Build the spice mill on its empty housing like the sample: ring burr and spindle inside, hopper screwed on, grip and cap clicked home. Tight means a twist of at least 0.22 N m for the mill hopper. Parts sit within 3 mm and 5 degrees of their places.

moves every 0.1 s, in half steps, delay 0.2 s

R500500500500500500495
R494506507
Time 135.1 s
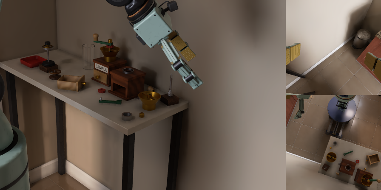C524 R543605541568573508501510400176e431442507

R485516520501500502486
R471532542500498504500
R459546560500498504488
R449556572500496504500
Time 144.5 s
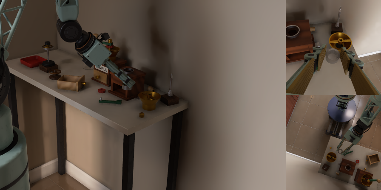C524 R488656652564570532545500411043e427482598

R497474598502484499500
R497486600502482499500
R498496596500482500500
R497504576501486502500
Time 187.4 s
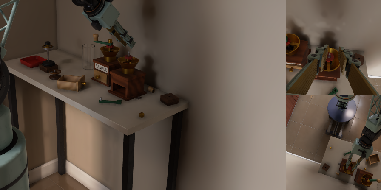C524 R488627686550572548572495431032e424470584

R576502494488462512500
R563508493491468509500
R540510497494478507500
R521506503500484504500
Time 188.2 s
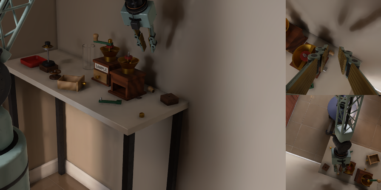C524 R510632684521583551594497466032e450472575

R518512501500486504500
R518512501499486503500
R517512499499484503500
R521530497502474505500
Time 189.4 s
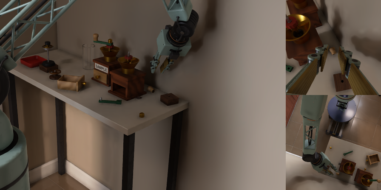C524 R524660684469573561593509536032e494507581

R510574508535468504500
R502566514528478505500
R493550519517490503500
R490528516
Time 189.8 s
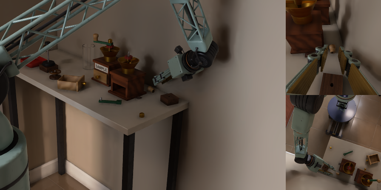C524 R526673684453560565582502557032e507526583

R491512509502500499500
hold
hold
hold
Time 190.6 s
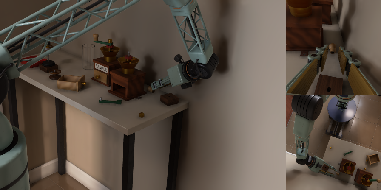C524 R524680689451556566580500560032e511538587

R487522519
R490518516
R493508508
R497504503
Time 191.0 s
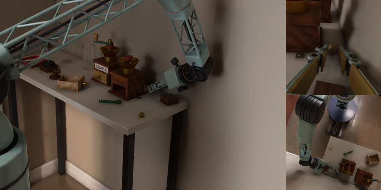C524 R521684693450556566580500560032e510542590

hold
R500500500500502500477
hold
hold
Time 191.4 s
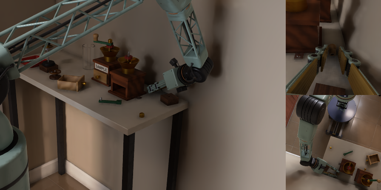C524 R521685693451556567580500559032e510542591

hold
hold
hold
hold
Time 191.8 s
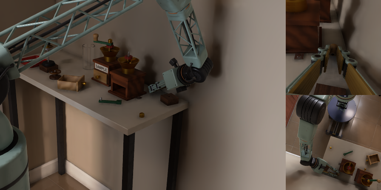C524 R520685693451556567581500559020e510542591

hold
R507486490
R515470480
R530452460503498497500
R533450443504498494500
R509464423502494495500
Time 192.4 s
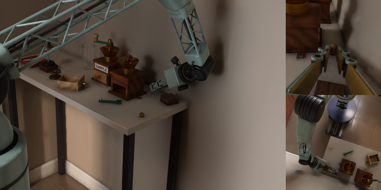C524 R524679689452556568581498559019e511537586

R474484413499492498500
R445502413497490499500
R432508414496486502500
R427510417495484504500
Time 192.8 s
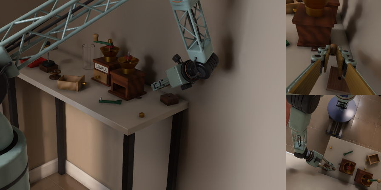C524 R520675672453557567579494560019e511526578

R425512418494484505500
R424510416495486504500
R427510417495486504500
R428510419496486506500
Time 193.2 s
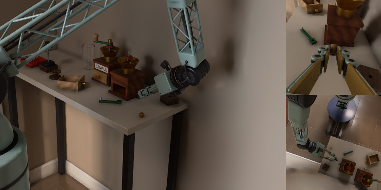C524 R507676657448557563575496566019e511521574

R432514423496486506500
R447520441496488506500
R465526461
R481532482
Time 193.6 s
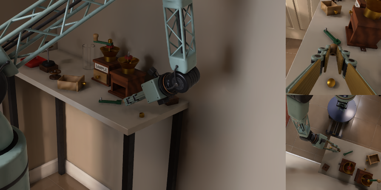C524 R492678640443556560571498570019e511518570

R492532493499496503500
R499520498
hold
hold
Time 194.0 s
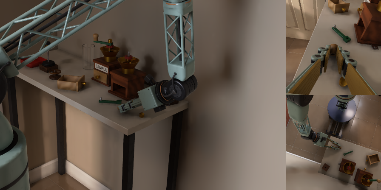C524 R489685636439555557569500573019e515524571

R498502501
hold
hold
R500500500500500500527
hold
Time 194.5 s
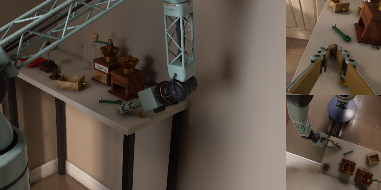C524 R489685636440556557569500573019e515524571

hold
hold
hold
hold
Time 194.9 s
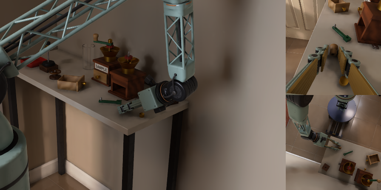C524 R489685636440556557569500573038e515524571

R500492500
R500474500
R496462502488494499500
R490462507473482499500
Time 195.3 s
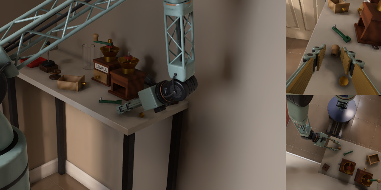C524 R489684636440556557569500573047e514523571

R486470513458474495500
R486478513449474488500
R485480511444476479500
R486482513445478470500
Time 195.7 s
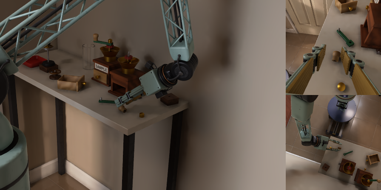C524 R487676638435567537560515579047e505514574

R486484513446482463500
R486486513449486455500
R486488513453488449500
R485488516457490445500
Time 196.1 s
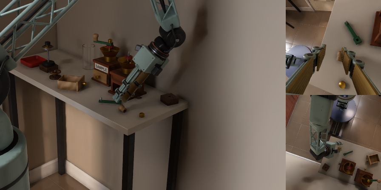C524 R484673640448585499554534577047e486505587

R484490518464492440500
R484494518469492437500
R482496519476492434500
R482498519484492432500
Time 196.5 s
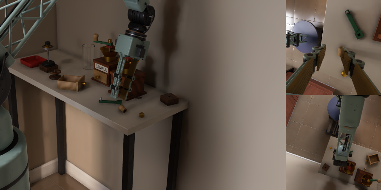C524 R481670643483594471564533570047e462500600

R484504518493490437500
R489514514498490444500
R497524508501492458500
R503528501501494478500
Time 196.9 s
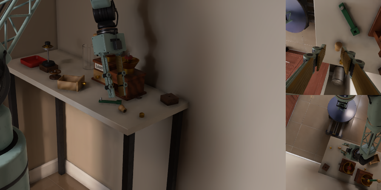C524 R478671646525589462570510571047e438499611

R506524495
R505514496
hold
R500498500502500499500
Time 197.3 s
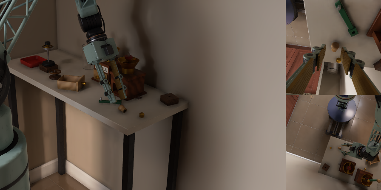C524 R479676646538585463569501573047e430503617

hold
hold
R508520498500506500500
R516538497500512500500
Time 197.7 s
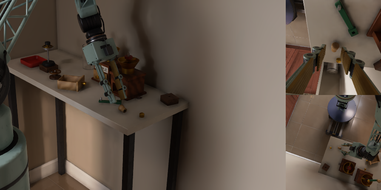C524 R479676646539585464568500573047e430503617

R520546495500512500500
R516536491
R508518494500502500500
R502506499
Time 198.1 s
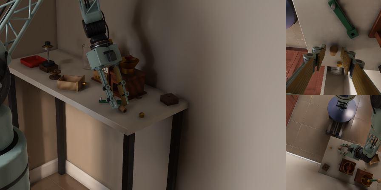C524 R482684645536585461574500568047e435510620

hold
R500500500502498499467
hold
R500500500500500500500
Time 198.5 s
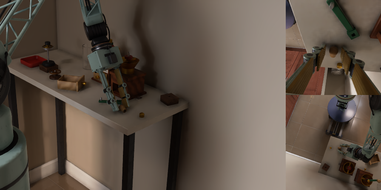C524 R482684645536585461574500568047e435511621

hold
hold
hold
hold
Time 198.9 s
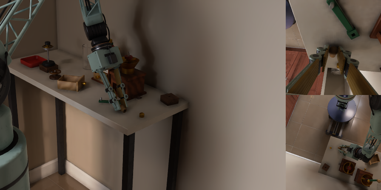C524 R482684645536585461574500568026e435511621

hold
R500482500501500502500
R496466502501502506500
R489462505503506525500
R483474510506510546500
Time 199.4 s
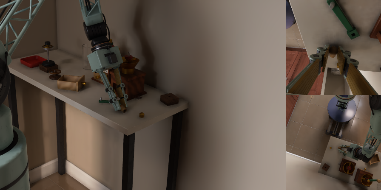C524 R482683645536585461573500568025e435510620

R482482513511510559500
R478486514520510563500
R479486516526510563500
R479486516533510562500
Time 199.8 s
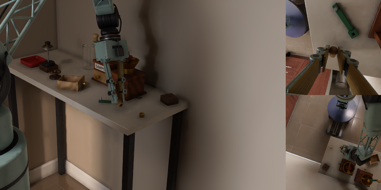C524 R479677646512592463574516565025e443504612

R478488519538510560500
R478488519543510555500
R480490518547510549500
R480492518548512542500
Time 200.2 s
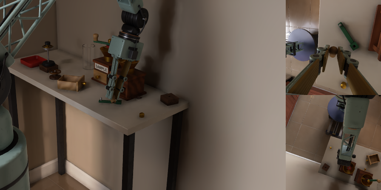C524 R474674650473595483568532566025e461501602

R478494519549514535500
R478496519550516528500
R480496518549518520500
R480498518545520512500
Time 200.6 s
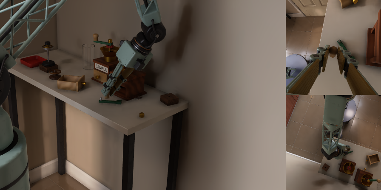C524 R468673654445582519564526572025e478502591

R479500516540518506500
R482502515534516498500
R487506510524512495500
R492512506514506496500
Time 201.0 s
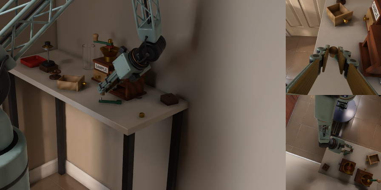C524 R464672658444569546571510570025e483503588

R498514501
R500512500
R500508500
hold
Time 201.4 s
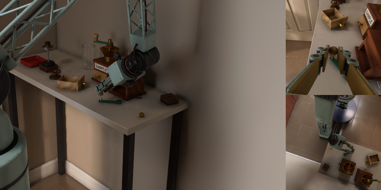C524 R463674659449564557575500567025e485506588

hold
R500500500
hold
R500506500
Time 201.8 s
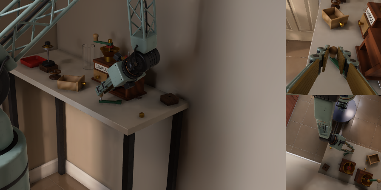C524 R462675659449564557575500567025e485506589

R499514503499502498500
R499522503
R500524500
R500522500
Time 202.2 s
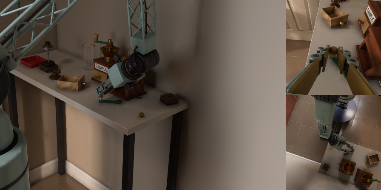C524 R462677660450565557575500566025e486507589

R499518503
R497518503
R497520503
R495522504
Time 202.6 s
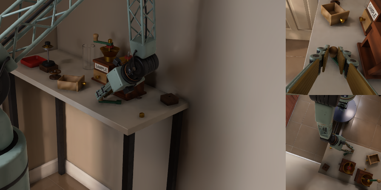C524 R462681660450565557575500566025e487511591

hold
R497516503
R500504500
R502494499497500497500
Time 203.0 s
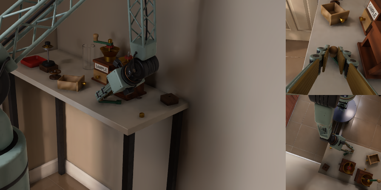C524 R462681660449564558575500566025e488512592

R502484499
R499480498
R500488500
hold
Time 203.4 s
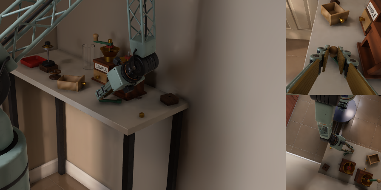C524 R463680660450565557575500566025e486510591

R500498500
hold
hold
hold
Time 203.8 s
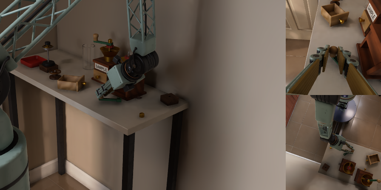C524 R462678660450565557575500566025e486509590

R501482502
R502460505499504498500
R503432512498514495500
R505412520497524493500
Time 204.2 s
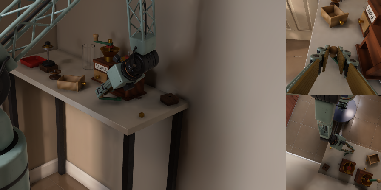C524 R463676660450565557575500566025e485508590

R505398524497528493500
R508394527499528494500
R506394528502528495500
R508394527502530495500
